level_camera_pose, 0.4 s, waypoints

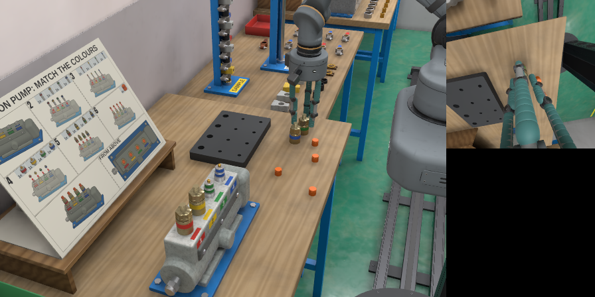R 207 704 1192, 0 100 0, 99 1 17, 41. Base. Camera 1512, -2 56 83, 100 3 0
R552676548500600500599501517041 B500500500

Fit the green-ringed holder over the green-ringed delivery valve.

R552676548499600500599501517018
